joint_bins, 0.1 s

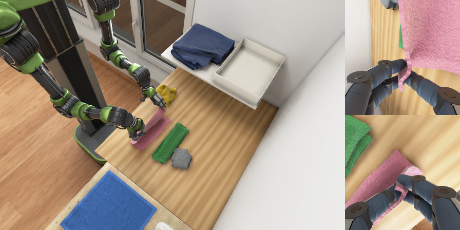R joints -16 9 110 21 -84 149, 525 -58 152, 0 -1 -100, -64 -77 1, 0, tips 0 -5 145, 12 2 146, -12 4 147. L joints -9 -16 125 -4 -93 12, 493 187 135, 83 5 -55, -55 -3 -83, 0, tips 0 5 144, 12 -4 146, -12 -2 147. Torso joints 672. Base. Camera 961 -372 1241, -30 43 -85, 77 64 5

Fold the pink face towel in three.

129 130 123 129 131 126 0 128 128 128 128 128 128 128 128 128 129 132 123 129 126 126 0 128 128 128 128 128 128 128 128 128 128 128 128 128
